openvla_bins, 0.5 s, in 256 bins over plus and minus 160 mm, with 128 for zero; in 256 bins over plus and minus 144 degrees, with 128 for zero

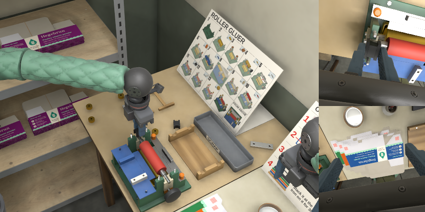R 325 207 911, -1 69 72, 49 63 -60, 110. L -65 76 1252, -2 69 72, 49 64 -60, 24. Base. Camera 1103, 1 -69 -73

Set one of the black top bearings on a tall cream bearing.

128 128 128 128 128 128 255 128 129 130 128 128 128 1 128 128 128
